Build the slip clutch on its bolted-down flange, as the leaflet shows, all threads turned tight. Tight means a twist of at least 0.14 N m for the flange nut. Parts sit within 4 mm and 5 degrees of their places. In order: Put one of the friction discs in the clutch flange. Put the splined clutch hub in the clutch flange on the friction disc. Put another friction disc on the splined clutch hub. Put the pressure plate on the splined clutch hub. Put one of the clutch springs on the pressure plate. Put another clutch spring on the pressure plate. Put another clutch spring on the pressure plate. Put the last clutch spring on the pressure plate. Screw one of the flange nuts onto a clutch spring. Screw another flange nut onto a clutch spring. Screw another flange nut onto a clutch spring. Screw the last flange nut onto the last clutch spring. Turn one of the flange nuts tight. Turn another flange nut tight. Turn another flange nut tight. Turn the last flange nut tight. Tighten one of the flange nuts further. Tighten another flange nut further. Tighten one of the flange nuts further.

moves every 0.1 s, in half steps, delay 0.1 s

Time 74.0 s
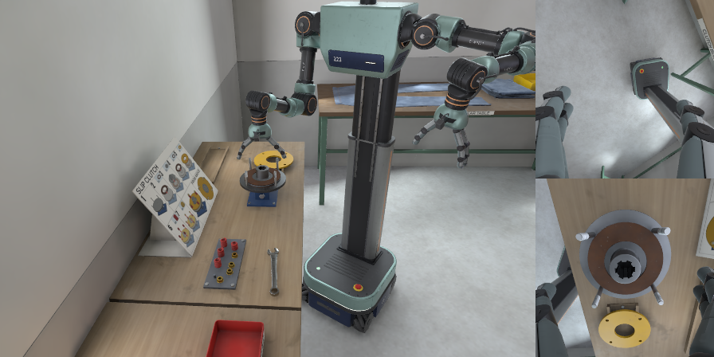C530 R483664582500600500401500511126t500409635i512590637m488590636e530630641 L618624497493599513436486576126t500575645i512426647m488426647e690562530

L491560513492500498500
L489556517494498499500
L486554518494496499500
L485552520492494498500
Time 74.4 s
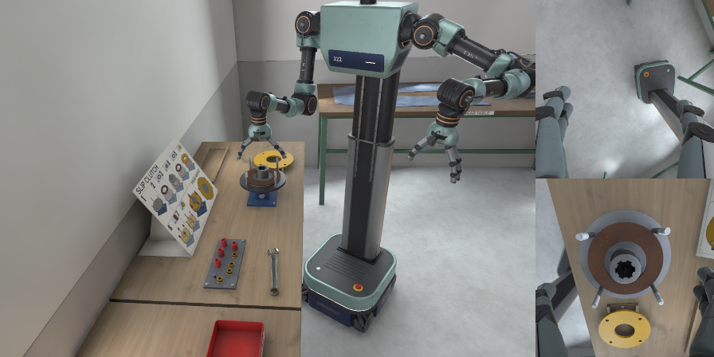C530 R483664582500600500401500511126t500409635i512590637m488590636e530630641 L616638499494599508436490576126t500575645i512426647m488426647e688583535

L485548521495494497500
L484544523495494497500
L481540524495492497500
L481534524495492497500
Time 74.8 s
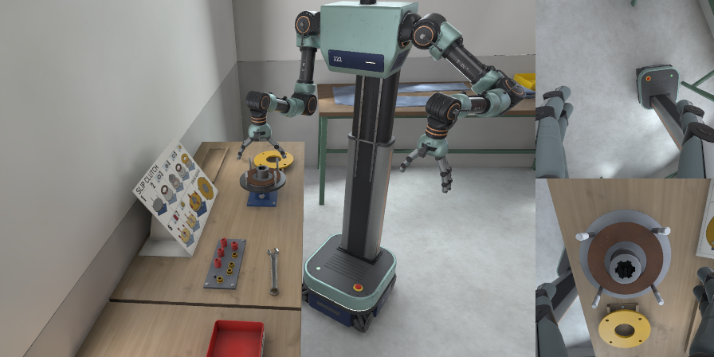C530 R483664582500600500401500511126t500409635i512590637m488590636e530630641 L613649502495600504433494574126t500575645i512426647m488426647e682600543

L481530524496492498500
L483526525497492496500
L485524524497492496500
L486520522499492497500
